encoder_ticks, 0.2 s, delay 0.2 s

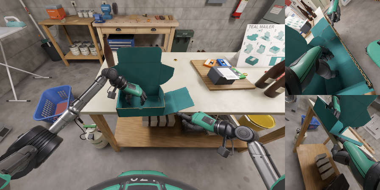R joints -28 23 17 127 65 -60 -48, 343 -234 876, 20 19 -96, 71 65 27, 0, tips 32 83 87, 27 141 100, 5 40 64, -10 38 59, -22 38 55. L joints 38 23 -38 92 67 -82 -48, 461 38 918, 1 0 -100, -5 100 0, 50, tips 15 -15 125, 21 -81 125, 4 -79 125, -12 -80 122, -27 -82 109. Torso joints 329. Base. Head 0 45. Camera 100 0 1384, 67 0 -74, 0 -100 0
1731,2306,2237,3493,2788,1361,1502,0,32,83,87,27,141,100,5,40,64,-10,38,59,-22,38,55,2483,2315,1617,3097,2810,1119,1503,50,15,-15,125,21,-81,125,4,-79,125,-12,-80,122,-27,-82,109,329,0,0,2048,2049,2561

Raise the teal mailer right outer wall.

1902,2423,2185,3372,2955,1232,1401,0,32,83,87,26,147,91,5,40,64,-10,38,59,-21,38,55,2475,2317,1617,3093,2811,1124,1494,50,15,-15,124,21,-81,125,4,-79,125,-12,-80,122,-27,-81,109,328,0,0,2048,2049,2560
